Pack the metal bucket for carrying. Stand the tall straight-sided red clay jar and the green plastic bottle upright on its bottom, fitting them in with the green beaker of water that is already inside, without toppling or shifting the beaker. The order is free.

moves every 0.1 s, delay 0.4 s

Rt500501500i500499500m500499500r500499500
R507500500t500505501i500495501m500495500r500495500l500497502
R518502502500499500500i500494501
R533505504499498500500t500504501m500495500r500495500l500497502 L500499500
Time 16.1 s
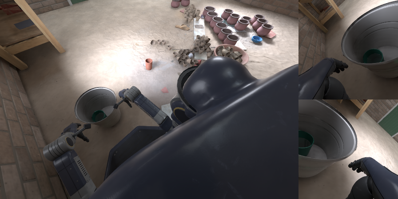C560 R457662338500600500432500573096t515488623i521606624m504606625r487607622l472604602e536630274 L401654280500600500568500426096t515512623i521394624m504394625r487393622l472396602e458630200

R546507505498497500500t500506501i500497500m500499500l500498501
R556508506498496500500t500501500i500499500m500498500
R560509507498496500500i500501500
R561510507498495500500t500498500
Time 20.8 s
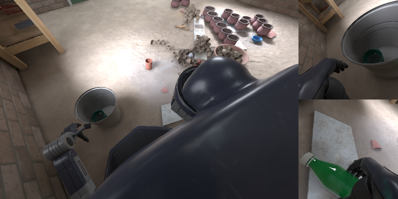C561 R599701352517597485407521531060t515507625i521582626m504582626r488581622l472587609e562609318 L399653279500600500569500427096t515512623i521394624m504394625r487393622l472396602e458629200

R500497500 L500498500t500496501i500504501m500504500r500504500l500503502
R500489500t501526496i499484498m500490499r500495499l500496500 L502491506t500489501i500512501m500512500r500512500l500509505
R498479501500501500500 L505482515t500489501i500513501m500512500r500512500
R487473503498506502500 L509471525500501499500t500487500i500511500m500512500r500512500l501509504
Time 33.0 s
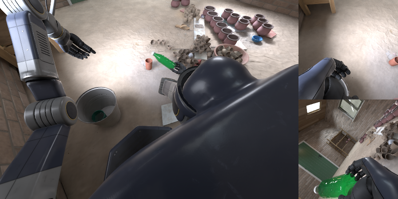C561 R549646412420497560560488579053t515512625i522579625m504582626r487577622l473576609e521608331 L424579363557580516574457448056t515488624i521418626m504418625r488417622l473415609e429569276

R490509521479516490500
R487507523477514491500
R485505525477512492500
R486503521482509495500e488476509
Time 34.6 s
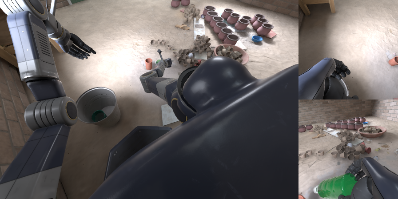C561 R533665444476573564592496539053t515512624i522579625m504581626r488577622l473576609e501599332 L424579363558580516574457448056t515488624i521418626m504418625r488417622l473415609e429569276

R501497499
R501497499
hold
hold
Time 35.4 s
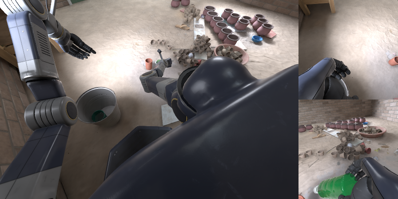C561 R534664444476573564592496540053t515512624i522579625m504581626r488577622l473576609e500599332 L424579363558580516574457448056t515488624i521418626m504418625r488417622l473415609e429569276

R488513500501499502500t502529494i498486497m501487497r501496499
R490505498501498501500
R490499499501496500500
R491498501500494500500
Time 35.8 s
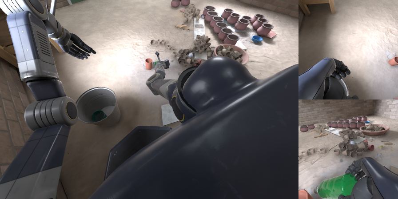C561 R528672447473571565591497541053t515512624i522579625m504581626r488577622l473576609e512604332 L424579363558580516574457448056t515488624i521418626m504418625r488417622l473415609e429569276

R491498502500492501500
R488499502499490501500t499531494i499485498
R487499501499489501500
R487498501500489501500
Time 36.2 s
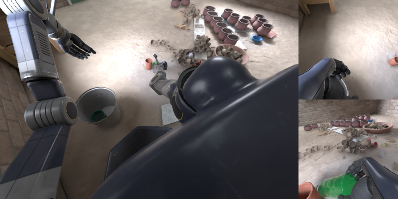C561 R524674447470571564589497546053t517512625i521579625m504581625r488576621l473576609e513604332 L424579363558580516574457448056t515488624i521418626m504418625r488417622l473415609e429569276

R485498500500489501500
R485498498499489501500
R487498498499491501500t498530494
R491498498500494501500
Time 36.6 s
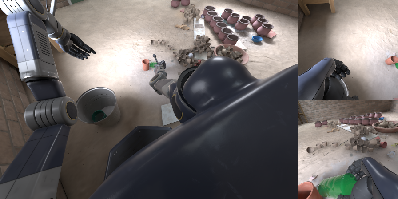C561 R518674447460571558581498559053t516512625i521579625m504581625r488576621l473576609e513604333 L424579363558580516574457448056t515488624i521418626m504418625r488417622l473415609e429569276

R494498497500495500500e494487509
R494498497499495500500e495482512
R494499498499497501500e499488509
Re502496504
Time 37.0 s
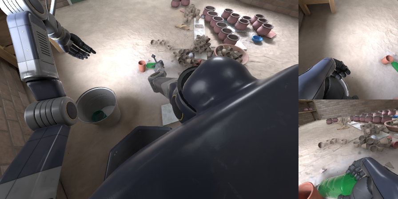C561 R512674447452571552573499568053t516512625i521579625m504581625r488576621l473576609e511601335 L424579363558580516574457448056t515488624i521418626m504418625r488417622l473415609e429569276

hold
hold
hold
hold
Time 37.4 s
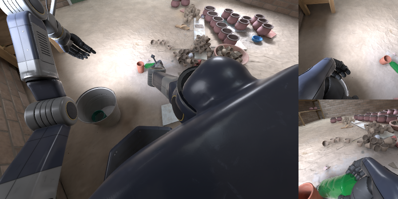C561 R510674446450571550570500571053t515512625i521578625m504581625r488576621l473576609e508596338 L424579363558580516574457448056t515488624i521418626m504418625r488417622l473415609e429569276

hold
R500500498
hold
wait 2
R495500498500496501500
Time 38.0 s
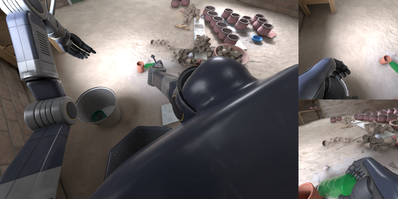C561 R510674446450571550570500571053t515512625i521578625m504581625r488576621l473576609e508596338 L424579363558580516574457448056t515488624i521418626m504418625r488417622l473415609e429568276

R489501496500491502500
R484500494500489502500
R483500493500489502500
R483501491499488502500
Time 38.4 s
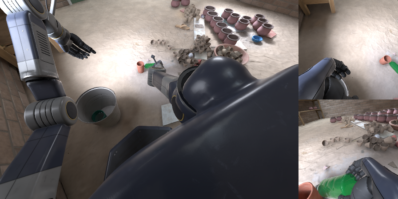C561 R510675445449571549569500572053t515512625i521579625m504581625r488576621l473576609e509595338 L424579363558580516574457448056t515488624i521418626m504418625r488417622l473415609e429568276

R484501489498488502500
R485500489499488501500
R485500488499488501500
R486500488499488501500
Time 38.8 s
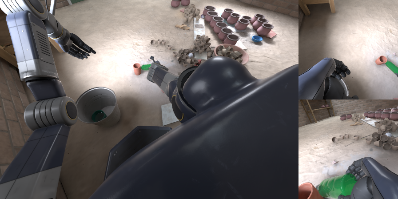C561 R502675442440570539556502583053t515512625i521579625m504581625r488576621l473576609e509592340 L424579363558580516574457448056t515488624i521418626m504418625r488417622l473415609e429568276

R487499490499488501500
R488499491499488501500
R488500490499488501500
R490499491500489501500
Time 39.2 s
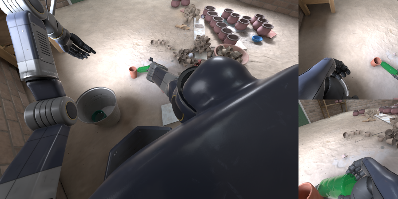C561 R495676437433569527541504591053t515512625i521579625m504581625r488576621l473576609e509593340 L424579363558580516574457448056t515488624i521418626m504418625r488417622l473415609e429568276

R492498493500491501500
R496498495500495500500
R499499497500498500500
R500498499
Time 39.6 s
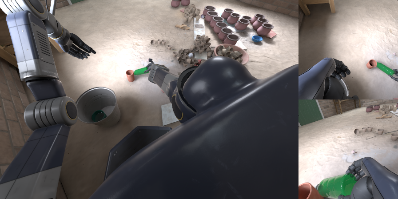C561 R490676433429569515525505597053t515512625i521578625m504581625r488576621l473576609e511594340 L424579363558580516574457448056t515488624i521418626m504418625r488417622l473415609e429568276

hold
hold
hold
hold
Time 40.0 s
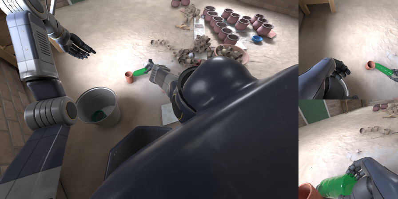C561 R489676432428568512520505598053t515512625i521578625m504581625r488576621l473576609e512595340 L424579363558580516574457448056t515488624i521418626m504418625r488417622l473415609e429568276

R500497499
hold
Rt498530493i499486498r500498500
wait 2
R495498493500495500500
R490498487500490500500
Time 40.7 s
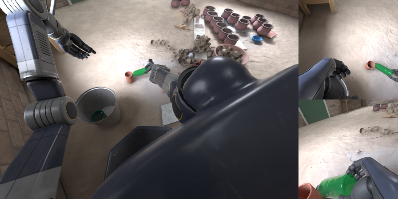C561 R489676432428568512520505598053t515512625i521579625m504581625r488576622l473576609e512594340 L424579363558580516574457448056t515488624i521418626m504418625r488417622l473415609e429568276

R488498481500488500500
R490499476500488501500t501529494r501497500e488496497
R491499472500490501500e483495497
R494499471501492501500
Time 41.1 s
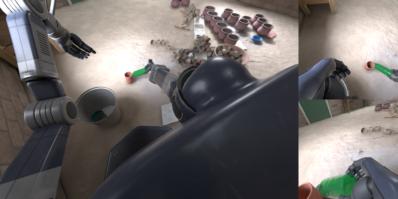C561 R487676429427568507514504599053t513512624i521578625m504581625r488577622l473576609e511594339 L424579363558580516574457448056t515488624i521418626m504418625r488417622l473415609e429568276

R496499470501494501500
R499500470500496500500
R499500470
R500500470500498501500
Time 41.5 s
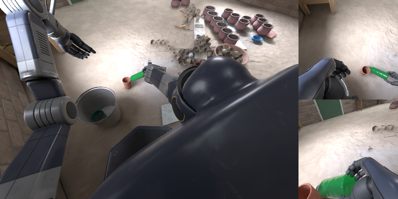C561 R483676418427568498500503600053t514512624i521579625m504581625r488577622l473576609e503592338 L424579363558580516574457448056t515488624i521418626m504418625r488417622l473415609e429568276

R500500473e486499491
R500499479e489498493
R500492496e496495500
R500483513e501491506
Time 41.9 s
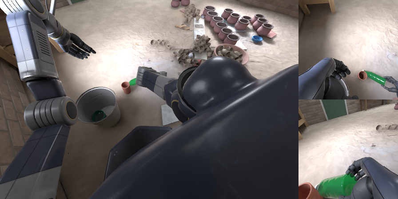C561 R483676404427568496496502600053t514512624i521579625m504581625r488577622l473576609e493592332 L424579363558580516574457448056t515488624i521418626m504418625r488417622l473415609e429568276

R500468520e498484509
R500458517500500503500e494478508
R497456509497501512500e499480510
R495462500493501521500t502529494i499487498m501488498e507486512
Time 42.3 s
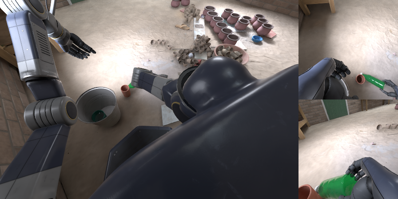C561 R483672403426568495496502600053t514512624i521578625m504581625r488577622l473576609e490590332 L424579363558580516574457448056t515488624i521418626m504418625r488417622l473415609e429568276

R493470493491500525500e513493512
R491477488490498526500
R489481484490496527500e513510503
R489484482489495527500e511514499
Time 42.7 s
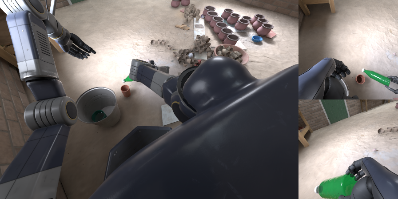C561 R481655406416554493496507600053t514512624i521579625m504581625r488577622l473576609e489582336 L424579363558580516574457448056t515488624i521418626m504418625r488417622l473415609e429569276

R489485481489494526500e510516497
R488485480489494526500e508516496
R487487479489493525500e506517493
R486487478490493525500e502521488
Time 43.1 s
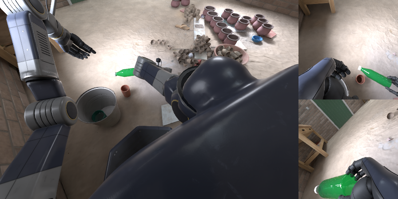C561 R476645399403515483486520597053t514512624i521579625m504581625r488577622l473576609e495584338 L424579363558580516574457448056t515488624i521418626m504418625r488417622l473415609e429569276

R485487476490493525500e498521485
R485487475489493525500e495520483
R484487475490493524500e493518481
R484488475491493522500e491515480
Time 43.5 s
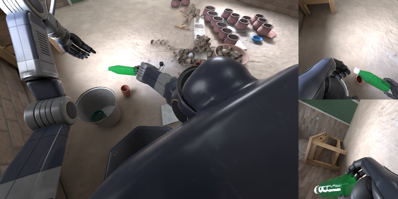C561 R470638390407474474467527591053t514512624i521579625m504581625r488577622l473576609e496592335 L424579363558580516574457448056t515488624i521418626m504418625r488417622l473415609e429568276

R487490479493494517500e491511481
R491492485495496511500e491507486
R495496492e495503492
R498498497
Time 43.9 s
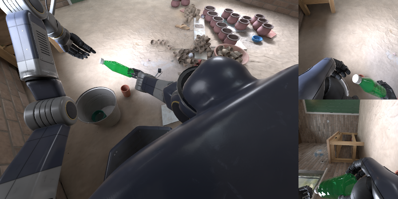C561 R464631379426439472448525582053t514512624i521579625m504581625r488577622l473576609e493599327 L424579363558580516574457448056t515488624i521418626m504418625r488417622l473415609e429568276

hold
hold
Rt503529494r500496499
hold
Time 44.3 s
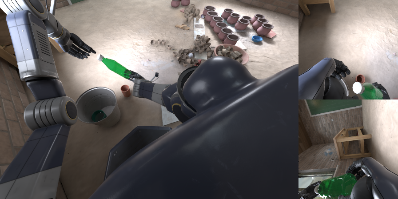C561 R462629375433431473443524579053t514512624i521579625m504581625r488577622l473576609e490601323 L424579363558580516574457448056t515488624i521418626m504418625r488417622l473415609e430568276

R500499500
hold
R500500500
hold
hold
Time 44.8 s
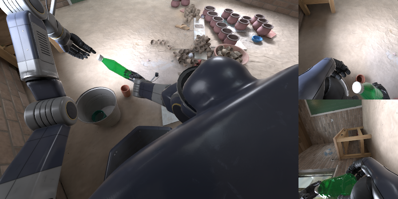C561 R462629375433431473443524579053t516512625i521579625m504581625r488576622l473576609e490601323 L424579363558580516574457448056t515488624i521418626m504418625r488417622l473415609e429568276

Rt500529494r500498500
Rt499525495i499489499m500489498 L503504500
Rt499522496i499490499m500490498 L510513502500500499500
Rt499520497i499491499 L516521503t500494500i500504500m500505500r500505500l500506500
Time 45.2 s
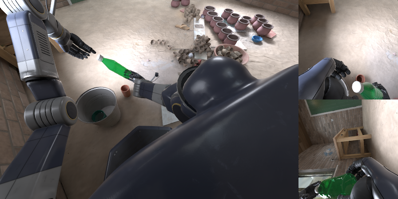C561 R462629375433431472443524579053t516512625i521579625m504581625r488576622l473576609e491601323 L424579363558580516574457448056t515488624i521418626m504418625r488417622l473415609e429568276

Rt499519497m501491498 L518524504501500499500
Rt499518497i500492499r500498500 L518523504i500505500m500505500r500505500
L515519503t500496500i500502500m500501500
Rt499518498 L510512502t500498500i501504500m500503500r500503500l500504500
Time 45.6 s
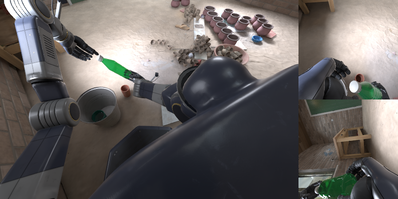C561 R462629375433431473443524579053t516512624i521579625m503581625r487576622l473576609e491601323 L428585365558580515573456448054t515487624i521419626m504419625r488418622l473417609e431572276

Rt499517498i499493499 Lt500491500i501511500m500511500r500511500l500512500
Rm501492498 Lt500489500i500513500m500512500r500513500l500513500
Ri499494499 Lt500489500i500514500m500512500r500513500l500512500
Rm501492499 Lt500490500i500507499r500506500l500505500
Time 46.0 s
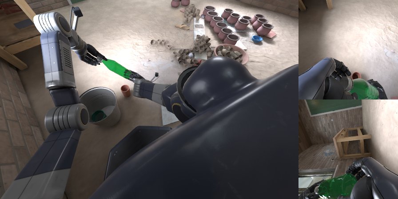C561 R462629375433431473443524579054t515511624i521579625m504581625r487576622l473576609e491601323 L435593366559579516573456447043t515481624i521423626m504423625r488424622l473422609e435578275

Lt500498499i500503499m500501499r500505500l500503500
Lt501492497i499504498m500501498
Lt501487496i499506498m501503498
Rt500508499i500497500m500496499r500499500 Lt501485496i499507498l500501500
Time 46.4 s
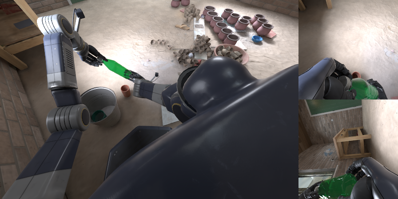C561 R462629375433431473443524579054t515511624i521579625m504581625r487576622l473576609e491601323 L435593366559579516573456448024t515474625i521436626m504435626r488438622l472437609e435578275

Rt499500500i501500500m500499500r500499500 Lt501485496i500509498m501505499r500501500l500502500
Rt500499500i500502500m500502500r500502500l500502500
Rt500498500i500503500m500503500r500503500l500503500
Rt500497500i499504500m500504500r500505500l500505500
Rt500493500i500508500m500507500r500512500l500510500
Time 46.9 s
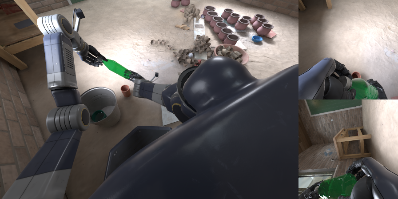C561 R462629375433431473443524579055t515510624i521579625m504581625r487576622l473576609e491601323 L435593366559579516573456448023t515472624i521436626m504434625r488441622l472438609e435578275

Rt500492500i500510500m500508500r500514500l500515498
Rt501495500
hold
hold
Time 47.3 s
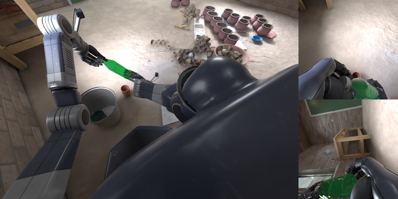C561 R462629375433431473443524579062t514507624i521583625m504585625r487581622l473580610e491601323 L435593366559579516573456448022t515472624i522436626m504434626r488442622l472440609e435578275

R504503501t500501500
R511510504501501500500e518513500
R518518507502501498500t500493500i500508500m500508500r501507500l499506497e529518502 L494499497
R521523509504501493500t500487499i500514499m500514500r501514499l499510495 L482499494500500501500
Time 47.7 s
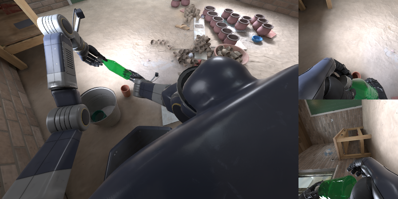C561 R462629375433431473443524579076t515500624i521592625m504592625r487593622l473594608e491601323 L435593366559579516573456448022t515472624i522436626m504434626r488442622l472440609e435578275

R518523509508500487500l499510495 L467499490500500503500t502486497m500506498
R511518509513498482500l500506497 L453498485500500504500
R504512509516496480500l500503498 L443499482500500505500
R500508509518495480500m500501500 L438498480500500506500
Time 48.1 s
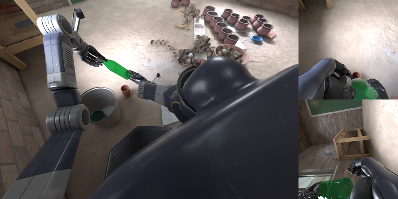C561 R468635378431433471444523580085t515497624i521597626m504597626r487598622l473596607e502607325 L433593366559579516573457448022t515472624i522436626m504434626r488442622l472440609e433579275

R498507509519493481500 L438498479499500508500
R497505509520492482500 L438498479499500510500
R497504509520492482500 L439498478499501512500
R496504508520492482500 L440498477499500513500
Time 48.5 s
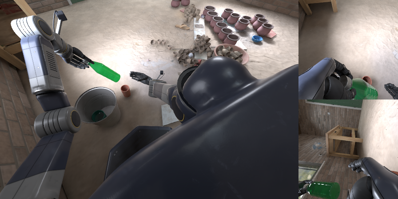C561 R471644381419461457447521582096t515488623i521606624m504606626r488607621l473603603e512607330 L410593359553583516576462448022t516472625i522436626m504434626r488442622l472440609e423579271

R495504507520491483500 L444498476499500517500
R493503506519490484500 L450498475498501523500
R492503506519490484500 L461499474496501526500
R492504505520490484500 L474498474495500527500
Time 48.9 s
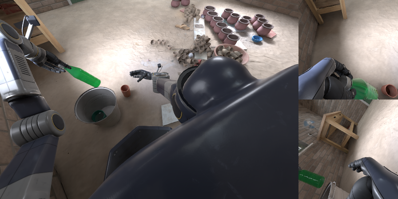C561 R470648385419499441441511580096t515488623i521606624m504606626r488607621l473601604e514602335 L382593350539591514581473448023t516473625i522436626m504434626r488442622l472440609e412577265

R492504504520489484500 L486495471494500519500
R490504503520489484500e476492496 L494491464493500505500
R489505502520489484500 L501490465494500496500
R488506501519489484500 L510493474497500495500
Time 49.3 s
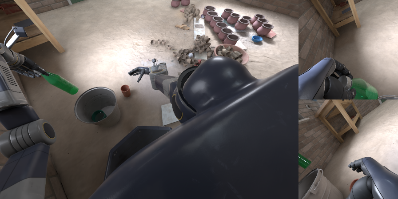C561 R467652387434537435431504573096t515488623i521606624m504606626r488607621l473601604e509598337 L361593338505599509585500448022t516473625i522436626m504434626r488442622l472440609e408585258

R487507500519489484500 L512496484499500496500e497503494
R486508498520489485500 L506498493e497500497
R484509497520489485500
R483511495519489484500
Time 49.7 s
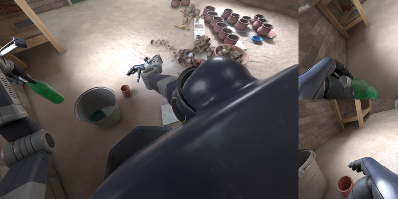C561 R464656389458570442420502561096t515488623i521606624m504606626r488607621l473601604e498596333 L359589324498600501585503447022t516473625i522436626m504434626r488442622l472440609e405589253

R480512494519488484500
R478514491519488484500
R476515489519489485500
R474517487518490486500e489511469
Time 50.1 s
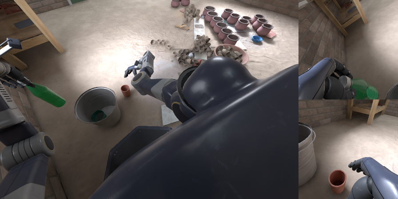C561 R458661389485591462412506547096t515488623i521606624m504606626r488607621l473601604e488598323 L362589321500600500585500447022t516473625i522436626m504434626r488442622l472440609e405589252

R477515487515491489500e492508475
R482511489510494492500
R489507493506497495500
R495503497
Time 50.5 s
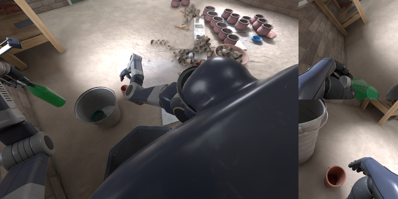C561 R450668386513599490407516534096t515488623i521606624m504606626r488607621l473601604e482603310 L362589321500600500585500447022t516473625i522436626m504434626r488442622l472440609e405589252

hold
hold
hold
hold
